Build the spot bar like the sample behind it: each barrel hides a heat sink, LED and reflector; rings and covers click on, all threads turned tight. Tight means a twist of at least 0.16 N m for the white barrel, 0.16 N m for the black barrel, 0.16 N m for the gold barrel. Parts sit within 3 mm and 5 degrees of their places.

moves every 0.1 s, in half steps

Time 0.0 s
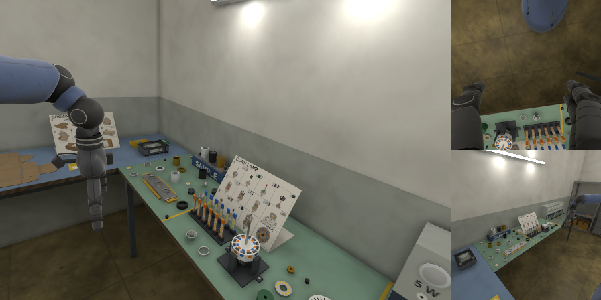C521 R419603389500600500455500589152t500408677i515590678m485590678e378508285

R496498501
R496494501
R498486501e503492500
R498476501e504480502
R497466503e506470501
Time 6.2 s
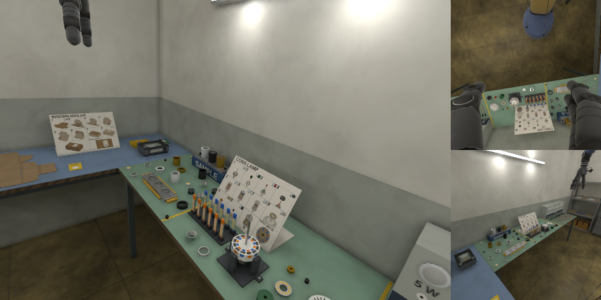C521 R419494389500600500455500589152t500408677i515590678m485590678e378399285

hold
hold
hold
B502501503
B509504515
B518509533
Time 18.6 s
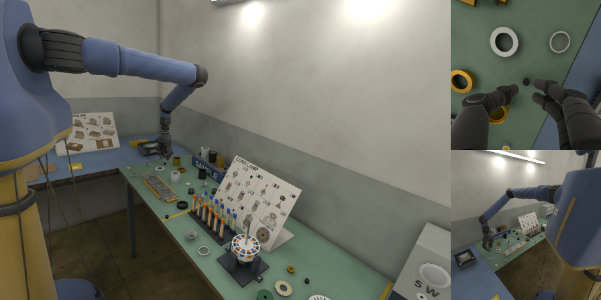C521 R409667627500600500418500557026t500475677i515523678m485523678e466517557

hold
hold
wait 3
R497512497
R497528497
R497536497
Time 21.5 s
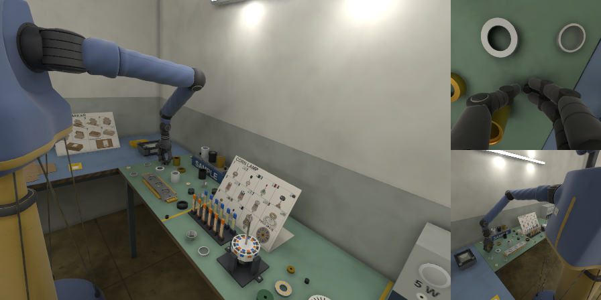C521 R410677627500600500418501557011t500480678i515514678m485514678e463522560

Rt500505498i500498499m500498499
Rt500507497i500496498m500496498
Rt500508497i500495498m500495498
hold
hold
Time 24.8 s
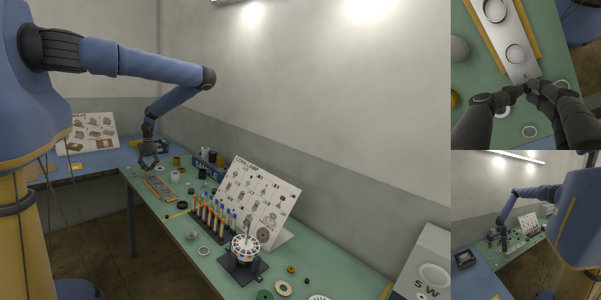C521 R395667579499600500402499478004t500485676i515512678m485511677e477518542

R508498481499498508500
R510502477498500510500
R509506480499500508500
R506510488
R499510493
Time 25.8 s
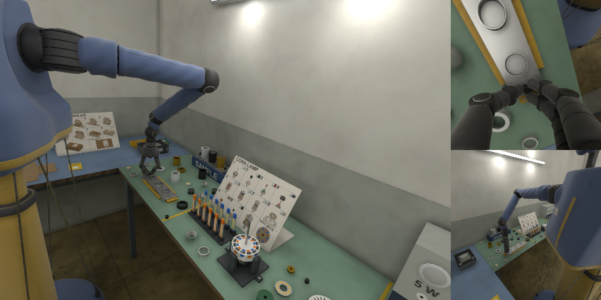C521 R398673574493600499403493477004t500485676i515512678m485511677e481520535

hold
Rt500504499i500495498m500495498
hold
hold
Rt500503499i500498499m500498499
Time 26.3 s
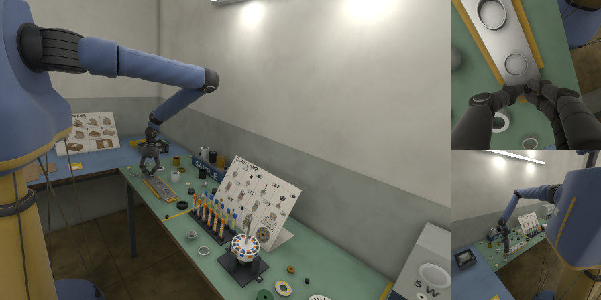C521 R397672574493600499403493477004t500484677i515511677m485511677e481520535

Rt500501499i500501500m500501500
Rt500499499i500502500m500502500
Rt500497500i500503500m500503500
hold
Rt500499500i500502500m500502500
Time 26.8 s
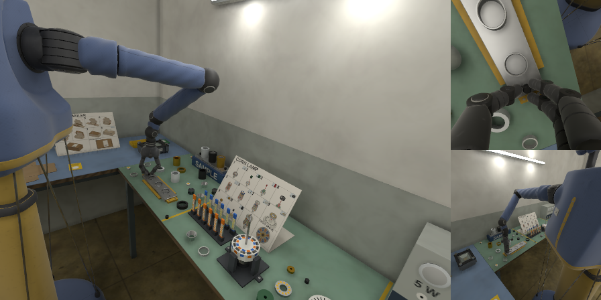C521 R397672574493600499403493477010t500481676i515514677m485514677e481520535

R499492498i500503500m500503500
R499484498
R499480498501500494500m500502501
R499480498501502489500i500501501
R499486498503500487500
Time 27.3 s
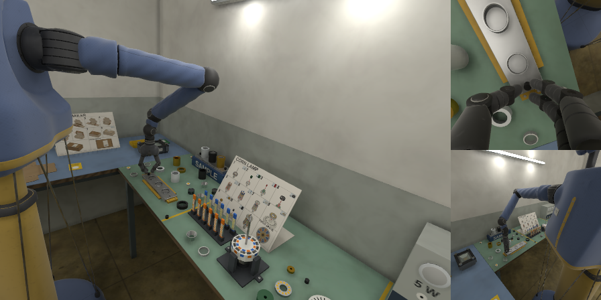C521 R398669575498600500403498478013t500482676i515517678m485517678e481519537

Rm500501500
R497496497500500497500
hold
Rt500504501i500494500m500495500
hold
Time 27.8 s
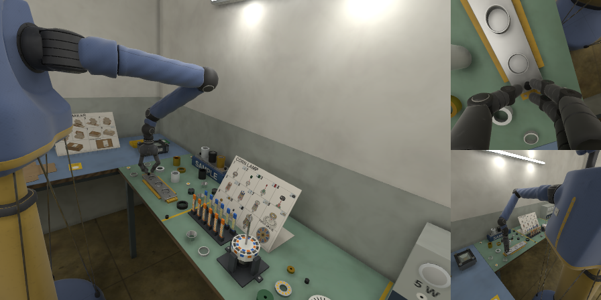C521 R398669574500600500403500478009t500483677i515515679m485516678e479519538

Rt500504500i500494500m500495500
Rt500506500i500494500m500495500
R499496498i500495500m500495500
Rt500505500m500495500
Rt500507496i500493497m500493497
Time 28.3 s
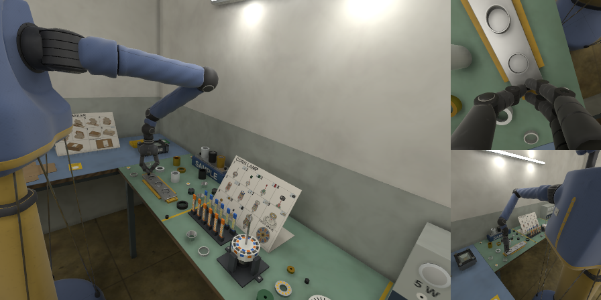C521 R398668574500600500403500478000t500491677i515507678m485508678e480519538

R497500497t500518491i500485493m500485493
R497504497t500527484i500478488m500479489
R499506498t500521488i500483491m500484492
R499508498t500514492i500488494m500489495
R499510498t500508496i500493497m500494498e497502505
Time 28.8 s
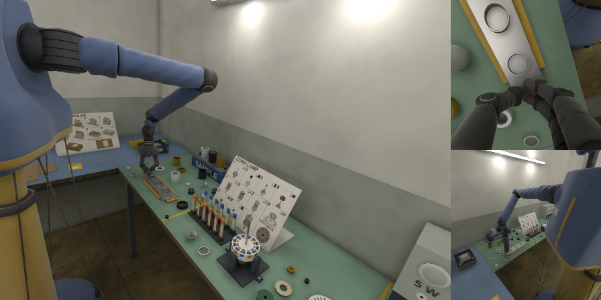C521 R398671574500600500403500477000t500496674i515504677m485504676e479520539

R499510498t500502499i500498499m500498500
R496512498t500503498i500497498m500497498
R497516497t500515491i500487493m500488493
R499520498t500525484i500478488m500479488
R497522497
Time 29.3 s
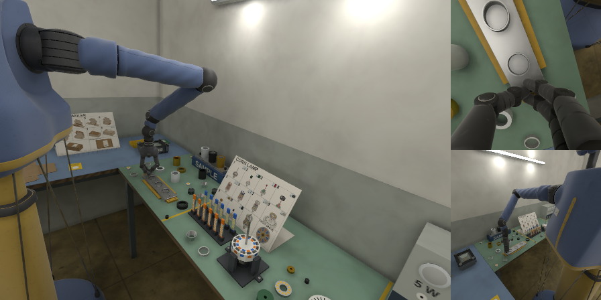C521 R398672575500600500403500478000t500497672i515503675m485503675e479520540

R496526498
R495526497
R495526497t500523487
Rt500524487i500479490m500480490
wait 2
R495530497
R495532497
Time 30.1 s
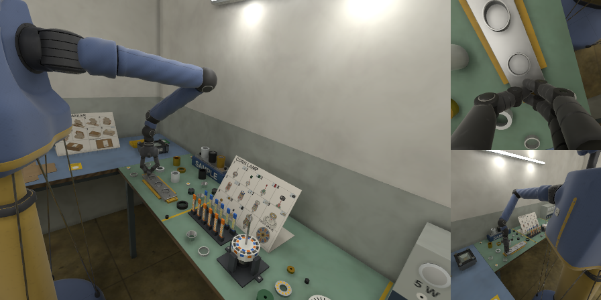C521 R398672575500600500403500477000t500497672i515503675m485503675e478520540

hold
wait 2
R495508497t500520489i500483491m500484491
R497482493t500504498i500498498m500498498
R505450481500504500500t500486503i500515501m500514501e520476468
R514426463500510500500t500479504i500520502m500520502e536464445
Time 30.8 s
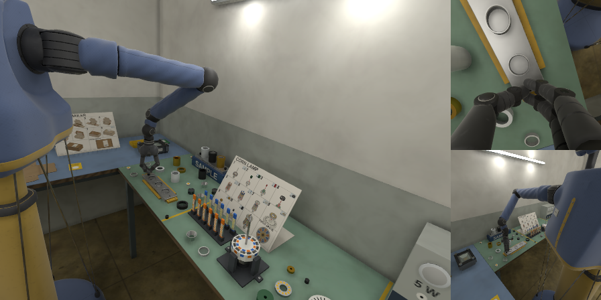C521 R399668573500600500402500478000t500495672i515506676m485506675e480518537

R528436436500518500500e545470422
R537462413500522500500m500510502e550484403
R547482403500524500500
R549496401500526500500
R549506401500528500500
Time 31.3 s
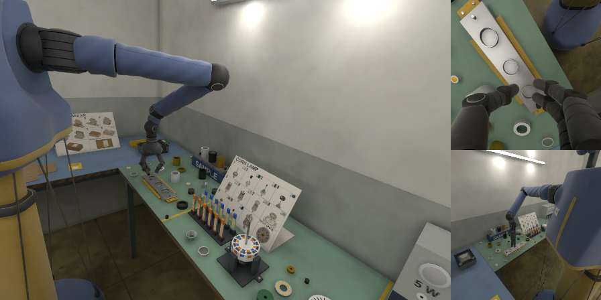C521 R410658552500600501400500499026t500475677i515523678m485523678e493514511

R549506401499526498500
R547506400499526498500
R549508401500526500500
R547510400500526500500
R550508400500526500500e511478365
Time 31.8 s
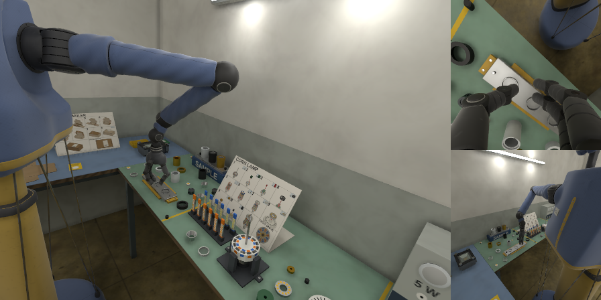C521 R424661525500600500403500523026t500475677i515523678m485523678e500511479

R549508401500526500500e506480358
R547508400500526500500
R547510400500526500500
R549510401500526500500e484470369
R547508405500526500500
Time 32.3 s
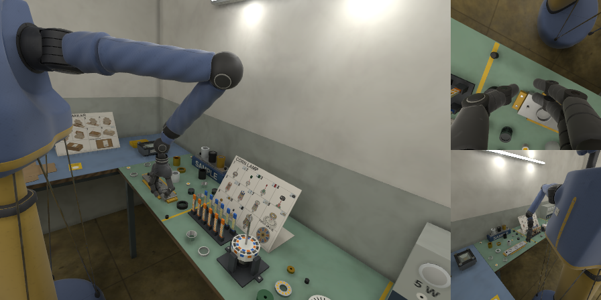C521 R438664499500600500411500546026t500475677i515523678m485523678e500504443

R543508411500524500500
R538508423500520500500e484460439
R530510439500518500500e493454482
R522510457500512500500e501458514
R516510472500508500500e504472527
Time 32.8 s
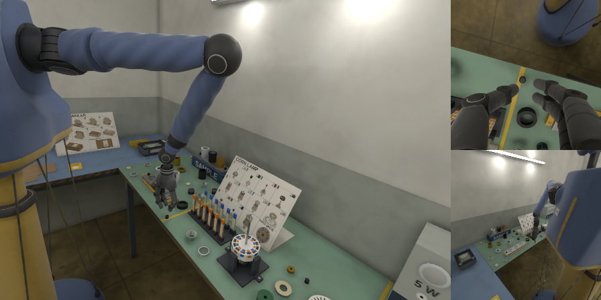C521 R448667480500600500421499561026t500475677i515523678m485523678e497493430

R509510485e506486533
R502510496e507498531
R498506501e505504522
hold
R497498500
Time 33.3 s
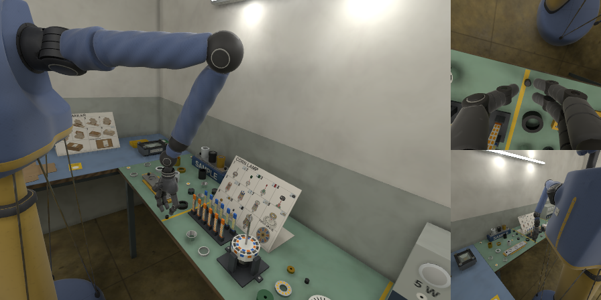C521 R450670478500600500422500563026t500475677i515523678m485523678e498491436

hold
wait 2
R498500501
hold
R498498501
R498498501
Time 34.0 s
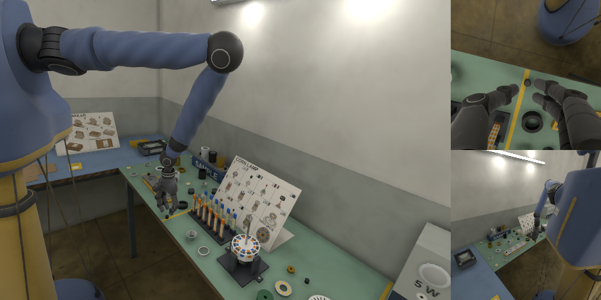C521 R450670478500600500422500563026t500475677i515523678m485523678e498491436

hold
hold
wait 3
R496510501e506506533
R494522499e512508562
R496528498e511514568
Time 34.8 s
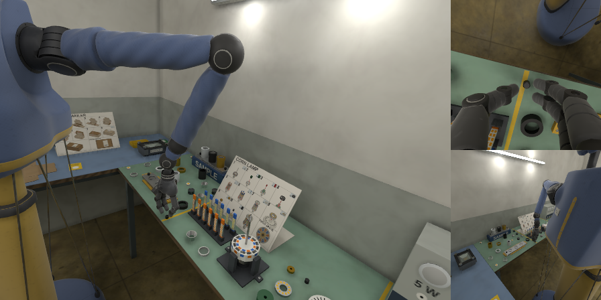C521 R449673478499600500422500563026t500475677i515523678m485523678e499492443

R499528498e509516565
R497522500e506516549
R497514500e504512533
hold
R497500497
